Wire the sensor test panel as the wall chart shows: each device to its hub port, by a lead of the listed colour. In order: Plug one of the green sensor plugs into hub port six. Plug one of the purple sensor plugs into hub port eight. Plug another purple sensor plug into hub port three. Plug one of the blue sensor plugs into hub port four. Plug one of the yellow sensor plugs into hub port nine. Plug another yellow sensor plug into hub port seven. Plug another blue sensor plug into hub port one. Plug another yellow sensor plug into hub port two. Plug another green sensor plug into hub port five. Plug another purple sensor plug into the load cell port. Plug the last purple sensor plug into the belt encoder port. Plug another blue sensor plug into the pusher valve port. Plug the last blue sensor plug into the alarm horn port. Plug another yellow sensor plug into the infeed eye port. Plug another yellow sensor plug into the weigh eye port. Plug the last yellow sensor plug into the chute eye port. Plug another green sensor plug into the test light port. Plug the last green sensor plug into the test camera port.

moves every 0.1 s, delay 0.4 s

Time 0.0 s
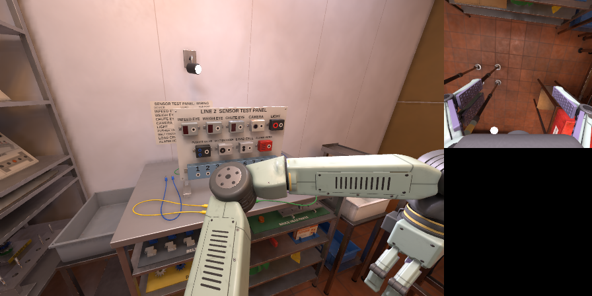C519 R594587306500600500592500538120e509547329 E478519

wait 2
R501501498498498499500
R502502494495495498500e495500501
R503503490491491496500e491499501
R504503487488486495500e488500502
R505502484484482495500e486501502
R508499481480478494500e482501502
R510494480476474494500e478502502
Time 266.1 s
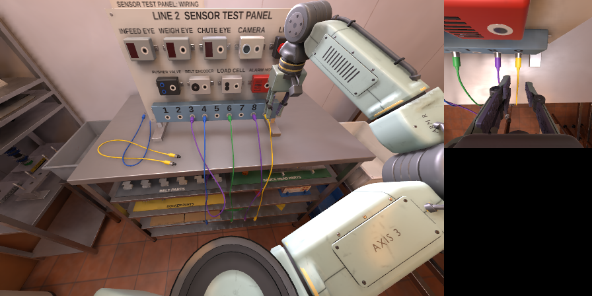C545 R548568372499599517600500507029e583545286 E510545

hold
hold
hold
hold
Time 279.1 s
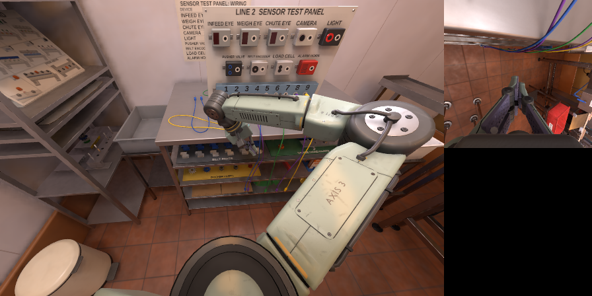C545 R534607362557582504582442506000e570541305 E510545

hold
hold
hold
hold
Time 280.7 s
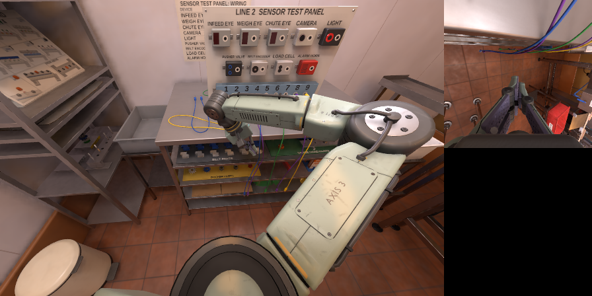C545 R534607362557582504582442506000e570541305 E510545

hold
hold
hold
hold
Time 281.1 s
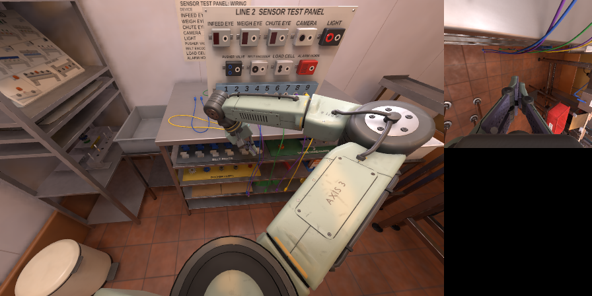C545 R534607362557582504582442506000e570541305 E510545

hold
hold
hold
hold
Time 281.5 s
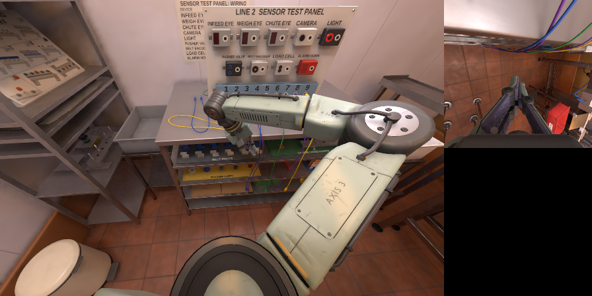C545 R534607362557582504582442506000e570541305 E510545

hold
hold
hold
hold
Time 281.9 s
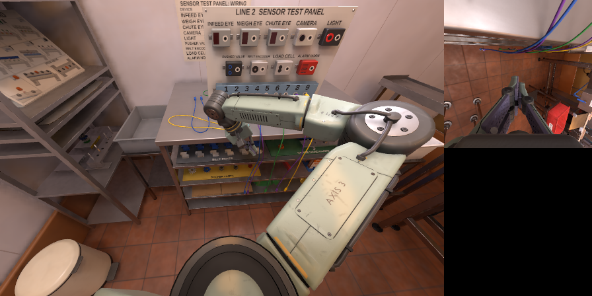C545 R534607362557582504582442506000e570541305 E510545

hold
hold
hold
hold
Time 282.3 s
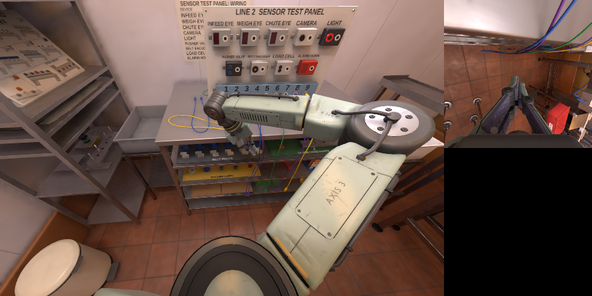C545 R534607362557582504582442506000e570541305 E510545

hold
hold
hold
hold
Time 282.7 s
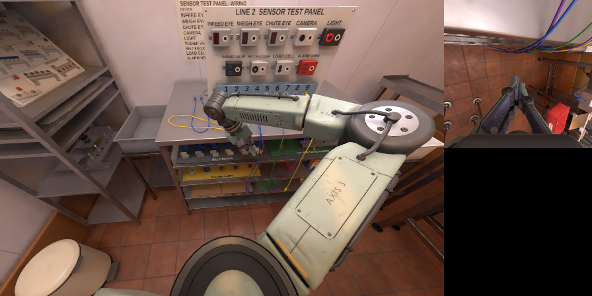C545 R534607362557582504582442506000e570541305 E510545

R490494502499499502529e495496503
R478487505498498505500e491494507
R462478509497496508500e485495514
R451473511497495511500e480496519
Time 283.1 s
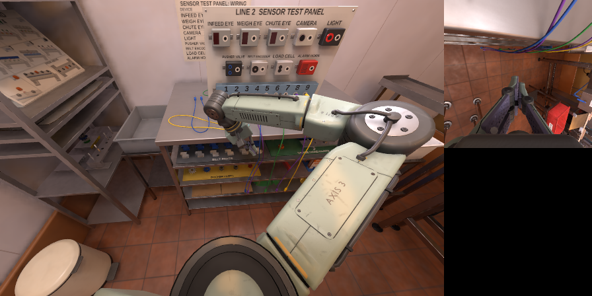C545 R534607362557582504582442506000e570541305 E510545

R443471514496494512500e475497523
R443473514496494511500e472498524
R441476515496494511500e467499526
R441478516497494511500e466500525
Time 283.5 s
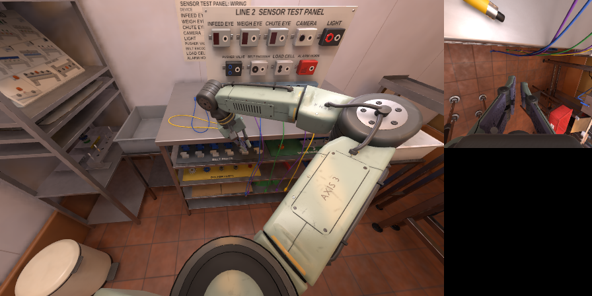C545 R523600364550586504586450512013e566540308 E510545

R439480517497493510500e462501525
R441482517498493509500e461502523
R440484518498493509500e457502522
R438485519498493509500e453503521
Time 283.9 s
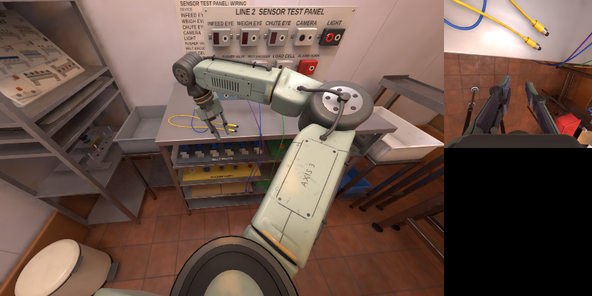C545 R499589370535594502591465521029e555539318 E510545

R438487520499493509500e452504518
R439488520499493509500e450504515
R438489520499492509500e446504512
R438490520500492508500e443505508
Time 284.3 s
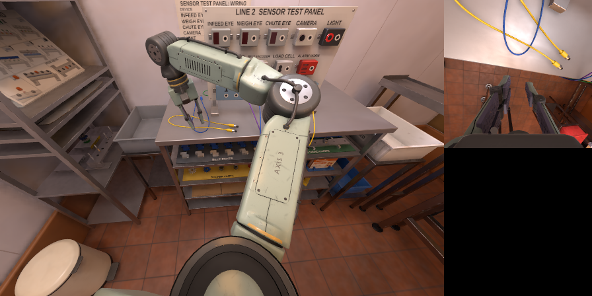C545 R474581377522597501592479532029e538539328 E510545

R443492519501493507500e444505504
R449494517501494507500e446504501
R460496514501496506500e456502498
R474497510501497504500
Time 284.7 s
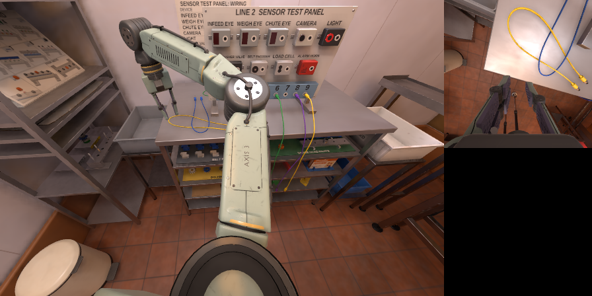C545 R448576385510599499590491542029e515541335 E510545

R487498506
R494499503
R498500502
hold
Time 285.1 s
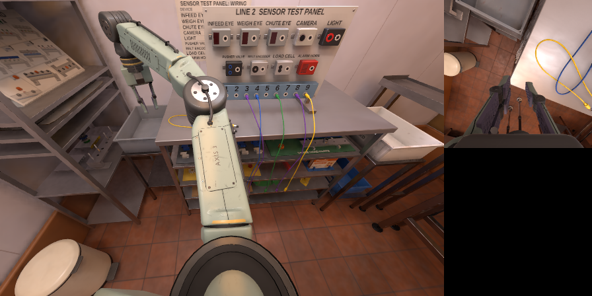C545 R429574391502600499587499548029e493542335 E510545

hold
hold
R499500500
R498498500500499501500
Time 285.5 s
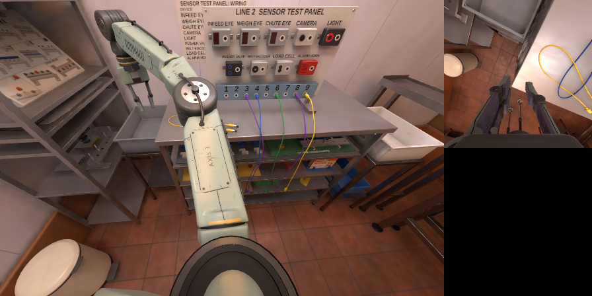C545 R426573392501600500587500549029e488543334 E510545

R496496500501499501500
R494494500502499502500
R491492499502498503500e497501500
R489490499503497503500e496503500
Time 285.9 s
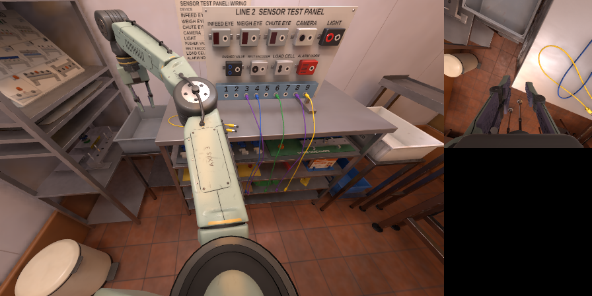C545 R426573392500600500587500550029e488543334 E510545

R487488499504497503500e494502500
R486485498504496504500e494500499
R484482498504496505500e493500498
R483480499505496506500e493501498
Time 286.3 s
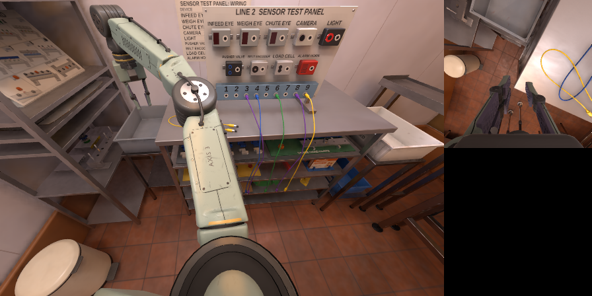C545 R423570392497600503585501552029e486543334 E510545

R482478499505496507500e493501498
R482477498505496508500e493502498
R482475498506497508500e492501498
R483474499506497508500e491502497
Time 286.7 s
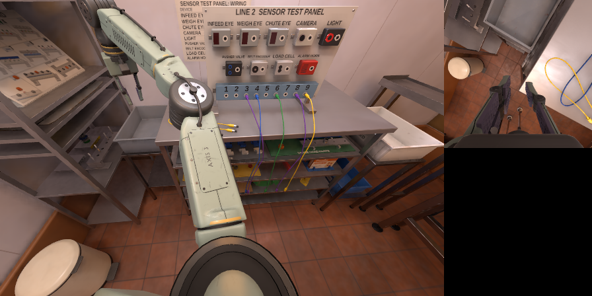C545 R417564392491599508583503556029e484543333 E510545

R484473499505497509500e490502498
R486474500504497510500e491503498
R487474501504498510500e491503497
R489475502504499510500e491503498
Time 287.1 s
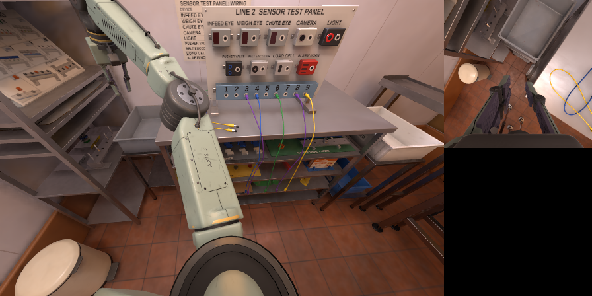C545 R410554391479597515579508561029e481543332 E510545

R491477503503500510500e491504498
R493480505502500511500e490506499
R495483506501500510500e489505498
R496486507500501509500e489504496
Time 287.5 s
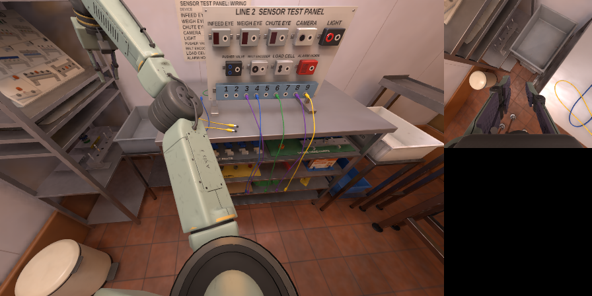C545 R404543391466592519575515564029e476544331 E510545

R496489507499503509500e488504497
R497493506498504507500e487504495
R496496504497505506500e483502494
R494499501495505504500e482499489
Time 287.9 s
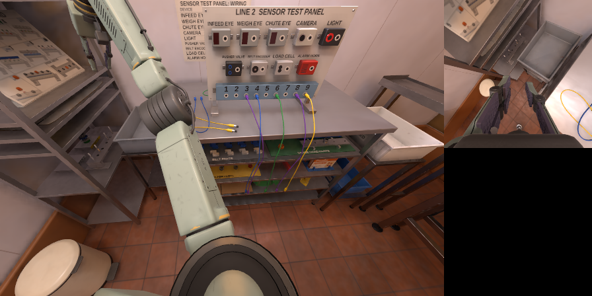C545 R402535393453586520572524565029e472545330 E510545

R492503498494506502500e481497488
R492507495494506499500e481496487
R493509494494506498500e481497487
R496510496495505497500e484496487
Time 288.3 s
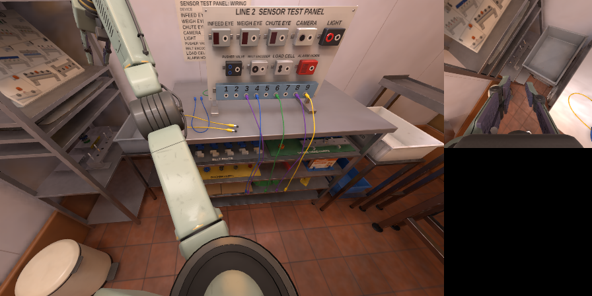C545 R400532395445581519573536558029e465546327 E510545

R500511499497505495500e486497487
R506512502499504494500e487498489
R511512505500504493500e490499490
R516513508501503493500e491499492
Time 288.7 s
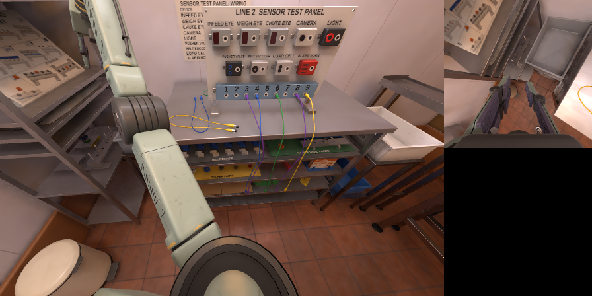C545 R397535393447583516577540550029e459545323 E510545

R519515509501503492500e492499493
R520517508501502491500e492500493
R522519507500502490500e493500494
R522520505499501490500e494500495
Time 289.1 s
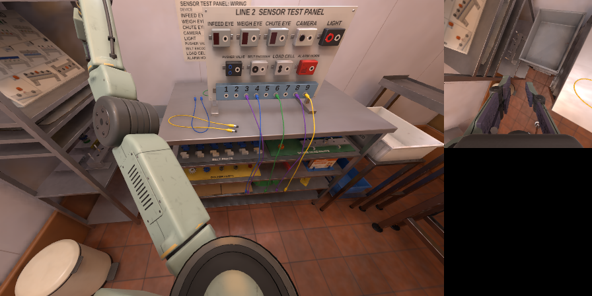C545 R400541395454587517582535545029e454544319 E510545

R522522504498501490500e495499495
R520522501497500490500e495499495
R519522499497499490500e494500495
R518521498497498490500e495500495
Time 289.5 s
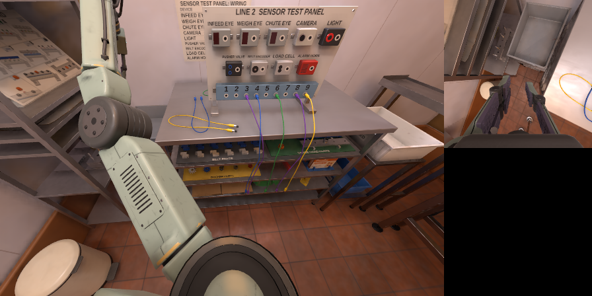C545 R408548398465592518587525543029e451544316 E510545

R515522496496498490500e496500496
R514520495496498490500e496500496
R512519494496498491500e495500496
R512517494496498492500e496501497
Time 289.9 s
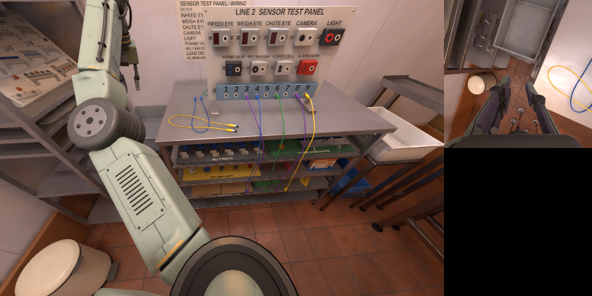C545 R416558398477596513589515543029e448544314 E510545

R510515494496498493500e497501498
R508513494496497493500e498501498
R507512494496497494500e498500498
R506510495497498495500e498500498
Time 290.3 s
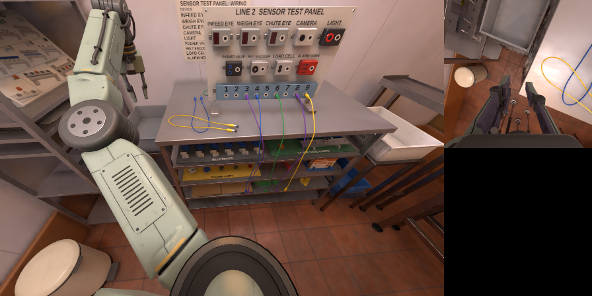C545 R422566396489599507589507545029e446545312 E510545

R504507496498499497500e498501498
R503504497499499498500e498500499
R502503498499499498500
hold
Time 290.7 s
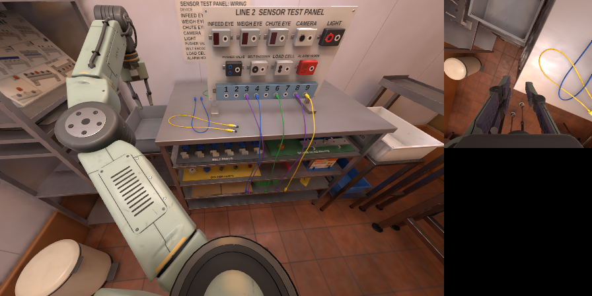C545 R425572393497600501587502549029e445545311 E510545

hold
hold
B504499500
B515496500
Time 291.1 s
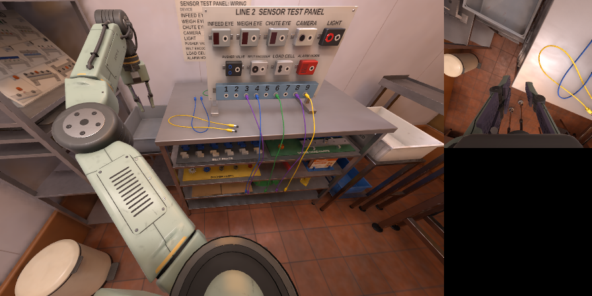C545 R426573392501600500587500550029e444545310 E510545

B530492501
B543489501
B547488501
B538491500
B523494500
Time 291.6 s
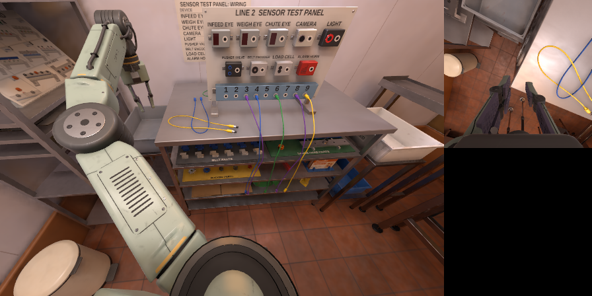C544 R426573392501600500587499550029e444545311 E510545

hold
hold
hold
hold
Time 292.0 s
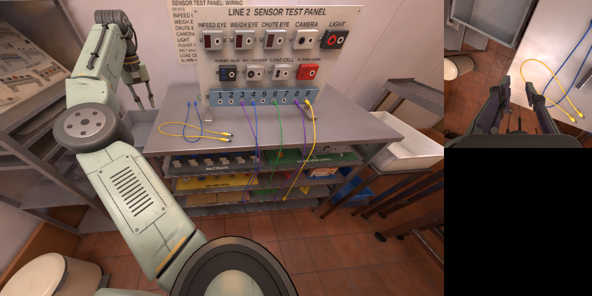C545 R426574392501600499587500550029e444545310 E510545

hold
hold
hold
R506501498500506500500
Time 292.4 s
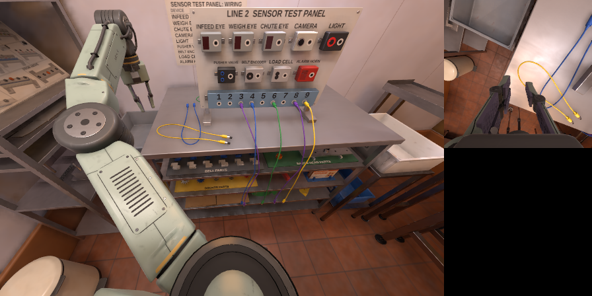C545 R426573392501600500587499550029e444545311 E510545

R514502496500512499500
R523504493500520498500
R530505492500527498500
R533505491500530498500e490503489
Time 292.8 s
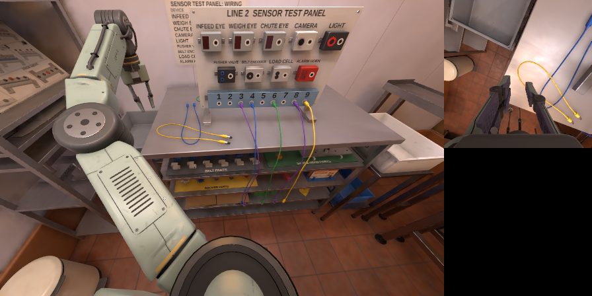C545 R427574392501600500588499547029e443545310 E510545

R535504490500531497500
R534504490500530497500
R534504490501531497500e494499491
R534505490501531497500e496495492
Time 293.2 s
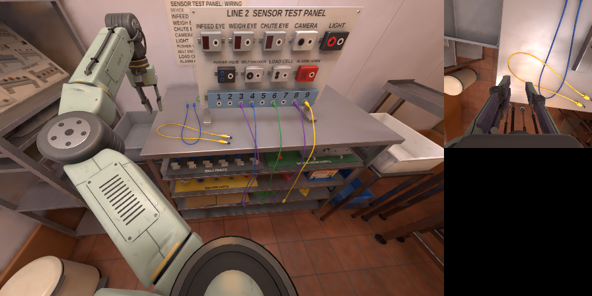C545 R437575389502600499598498519029e440547306 E510545

R535505490501531496500
R534506490501530496500
R534507491502530497500e497503498
R535507490502531497500e499496496
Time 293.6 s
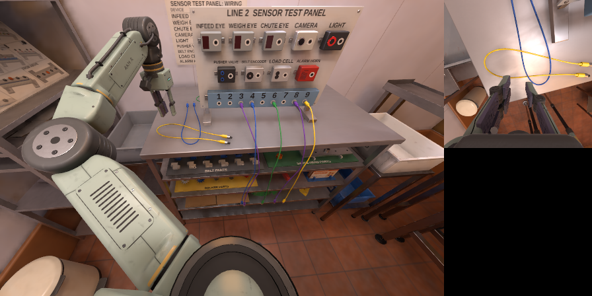C545 R451577385505600499597495475029e436548303 E510545

R535506490502530496500e500499499
R534507490502530496500e499508503
R534507491503531497500e500511507
R534506491503530497500e501503504
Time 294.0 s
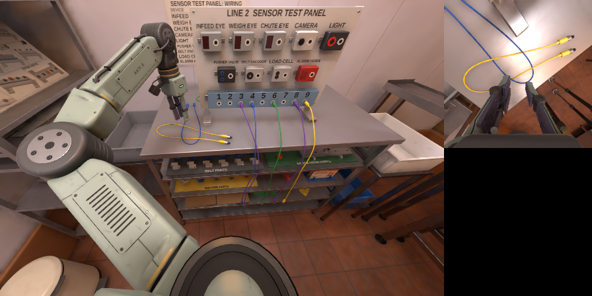C545 R465580381508600498577492436029e435549301 E510545

R534505490503530496500e503497503
R533503490503530496500e503499504
R533503491503529497500e504506508
R532503492504528497500e504510510
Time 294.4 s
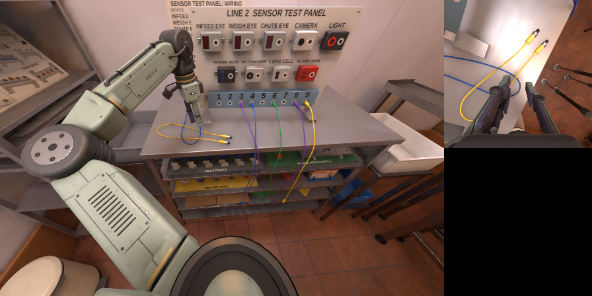C545 R480582377512599497542493409029e435551302 E510545

R529504492504526497500e504511510
R520506494502518497500e502510507
R512509497501511498500e500508504
R506508499500506499500
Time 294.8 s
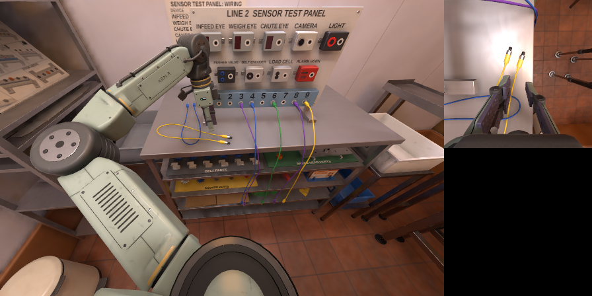C545 R494584373514599496500496400029e436551304 E510545

R503505499
R501503499500501500500
hold
hold
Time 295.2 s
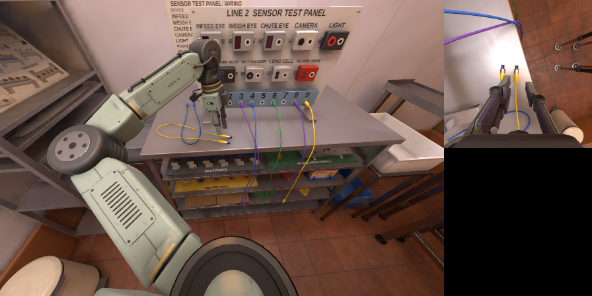C545 R501587371517599496476500403029e437555307 E510545

R500500500
hold
hold
hold
hold
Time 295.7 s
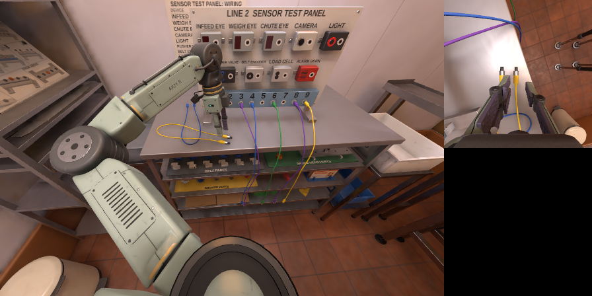C545 R502588371517599496475500403029e437556307 E510545

hold
R499500499
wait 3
R500506501
R500513502
R499522503500501500500
R499527504
R500527503500501499500e496513499
